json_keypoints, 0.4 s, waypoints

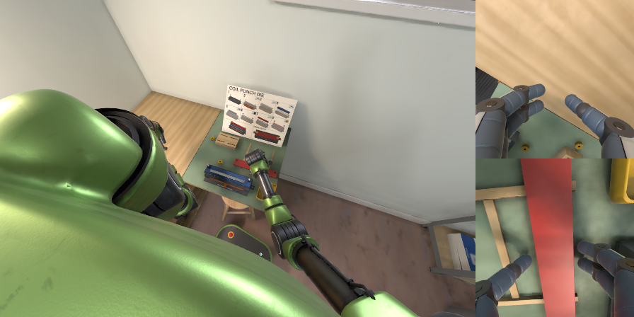R 513 159 21, 0 0 -100, -98 -17 0, 58, tips 0 -38 145, 12 37 147, -12 37 147. L 319 637 157, 0 0 -100, 77 64 0, 25, tips 0 22 146, 12 -20 146, -12 -21 147. Base. Head 30 60. Camera 91 36 872, 43 25 -87, 50 -87 0
{"right": {"points": [512.4, 159.7, 141.0, 551.1, 166.1, 21.1, 474.5, 152.5, 20.9], "thumb": [0.0, -38.0, 145.2], "index": [11.5, 37.0, 146.9], "middle": [-11.5, 36.7, 146.8]}, "left": {"points": [318.2, 636.5, 276.9, 336.1, 651.1, 157.0, 301.4, 622.0, 156.8], "thumb": [0.0, 21.7, 145.9], "index": [11.5, -20.4, 146.1], "middle": [-11.5, -20.9, 146.7]}, "base": [0.0, 0.0, 0.000], "head": [0.524, 1.048]}

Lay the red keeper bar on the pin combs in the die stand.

{"right": {"points": [511.8, 159.8, 140.3, 539.5, 164.2, 20.4, 485.0, 154.5, 20.3], "thumb": [0.0, -26.0, 145.2], "index": [11.5, 24.8, 146.9], "middle": [-11.5, 24.5, 146.9]}, "left": {"points": [318.3, 636.6, 276.8, 336.2, 651.1, 156.9, 301.4, 622.0, 156.7], "index": [11.5, -20.5, 146.1], "middle": [-11.5, -21.0, 146.7]}, "base": [-0.1, 0.0, 0.000]}
